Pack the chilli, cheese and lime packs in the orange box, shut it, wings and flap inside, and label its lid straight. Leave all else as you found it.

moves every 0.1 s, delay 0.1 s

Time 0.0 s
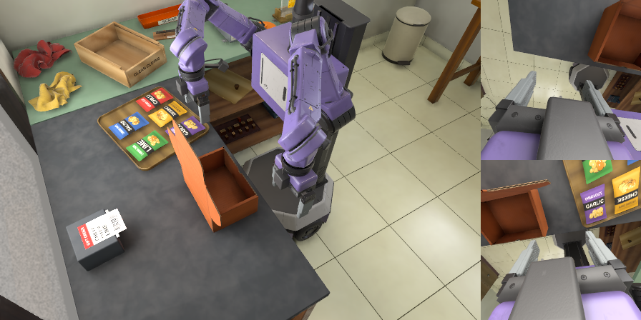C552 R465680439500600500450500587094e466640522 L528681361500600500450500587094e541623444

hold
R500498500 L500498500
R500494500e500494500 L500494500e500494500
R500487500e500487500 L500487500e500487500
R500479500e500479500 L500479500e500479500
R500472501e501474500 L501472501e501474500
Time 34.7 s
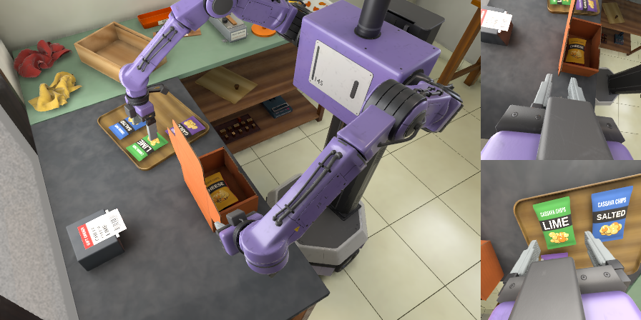C552 R415716452494600495432500573091e482609473 L489683346464572560586500551034e567608363

R499532488500498500500
R499538491500497500500
R498535495
R499528498
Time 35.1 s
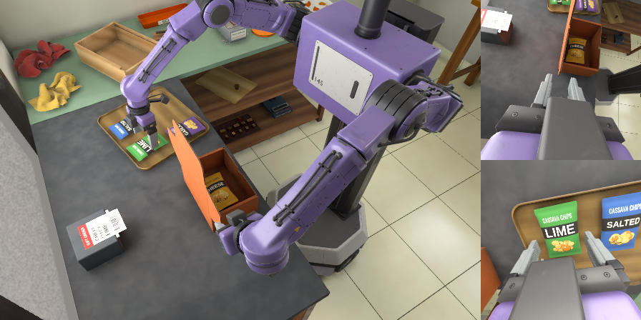C552 R415725448495600495431500572091e480615471 L489683346464572560586500551034e567608363

R500518499
R500510499
hold
hold
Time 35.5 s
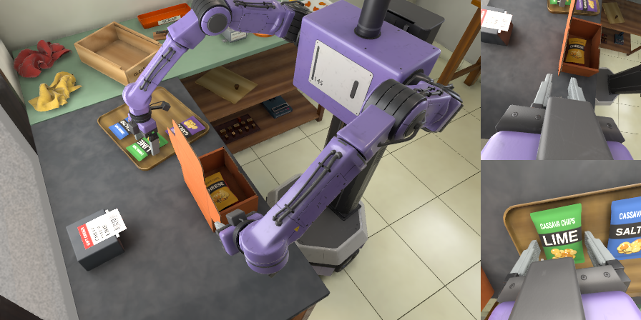C552 R415731448495600495430500572091e478620470 L489683346464572560586500551034e567608363

hold
R500500501500500500460
R500500500500500500460
R500500500500500500490
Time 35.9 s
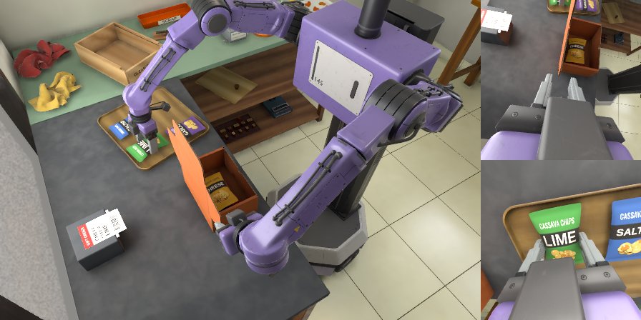C552 R415731448495600495430500572055e478620470 L489683346464572560586500551034e567608363

R500500500500500500490
hold
hold
hold
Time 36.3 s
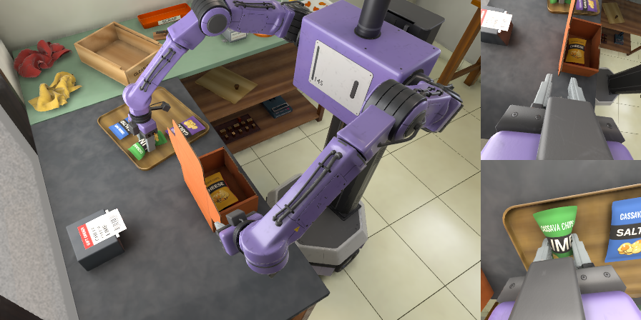C552 R415731448495600495430500572041e477621470 L489683346464572560586500551034e567608363

hold
R501498500
R503489501
R507477502500499500500
R517461506500493500500
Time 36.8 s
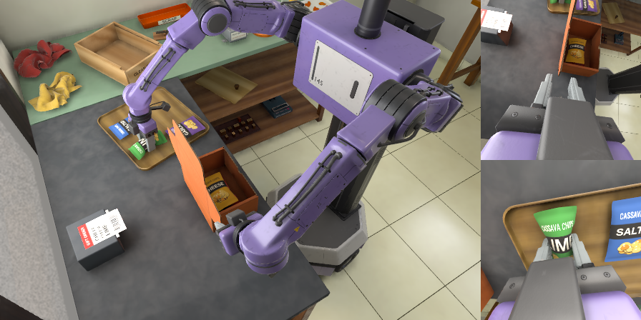C552 R415731448495600495430500572041e478620470 L489683346464572560586500551034e567608363

R528451508500487500500
R542448510500481500500e531441514
R552452509500477500500
R560459504500475500500
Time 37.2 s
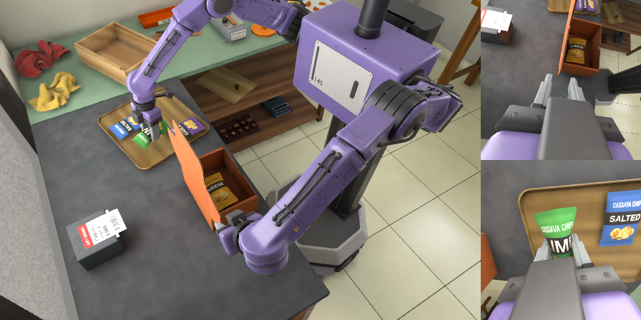C552 R422718450495600494423500564041e483606474 L489683346465572560586500551034e567608363

R565467498500474499500
R568474489501473499500
R568480480501473499500
R566486470501473499500
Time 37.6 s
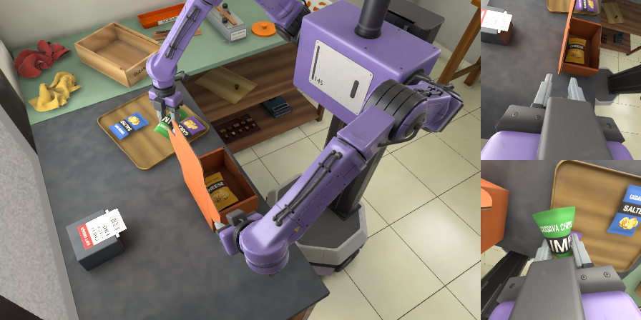C552 R441706450496600493409499541041e495590478 L489683346465572560586500551034e567608363

R562491461500474499500
R557495453500473499500
R551498447500473499500
R545501442500473500500
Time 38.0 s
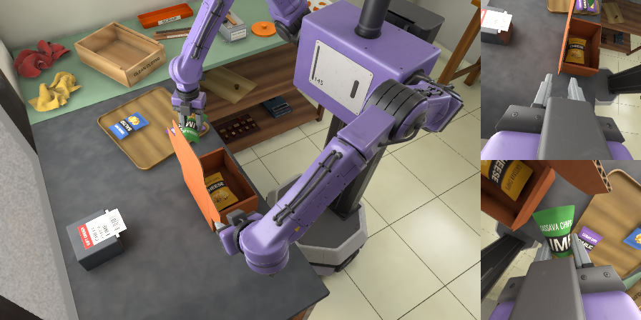C552 R460702440498600493401499514041e505584477 L489683346464572560586500551034e567608363

R540503438500474500500
R535505434500474500500e507514468
R530507433500474499500e503518466
R523508436500473499500
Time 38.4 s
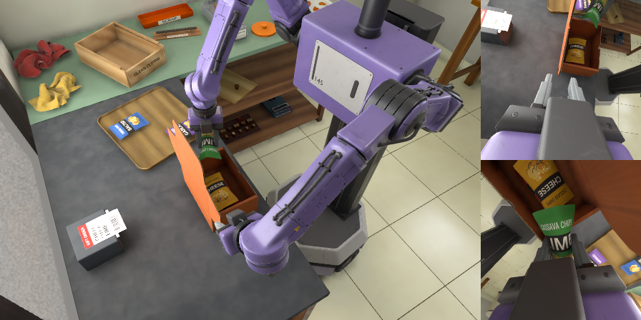C552 R474703422500600493401499485041e509586469 L489683346464572560586500551034e567608363

R517508444499474499500
R510507457499478500500
R505505471499484500500
R502503484
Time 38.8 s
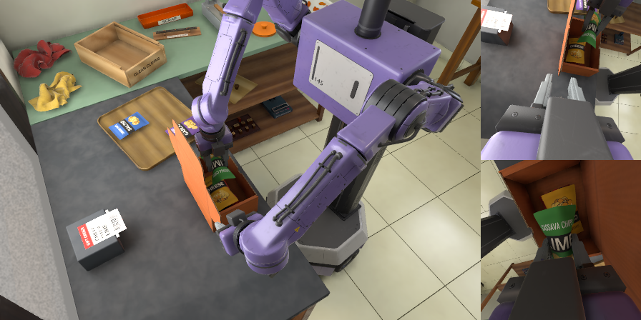C552 R480705404503600494409500458041e508592460 L489683346464572560586500551034e567608363

R501501493499495500500
hold
hold
R500500500500500500500
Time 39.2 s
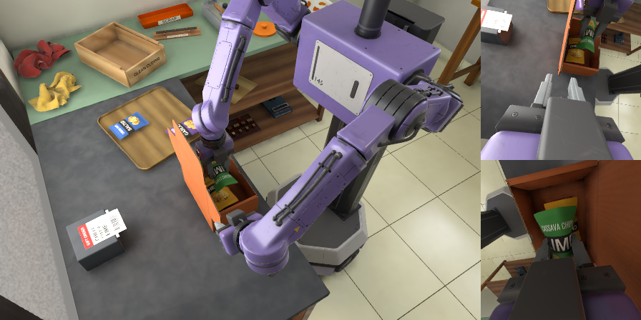C552 R481706400503600493413500451041e507594458 L489683346464572560586500551034e567608363

hold
hold
R500517495
R499534491500500500540
R499546490500500500540
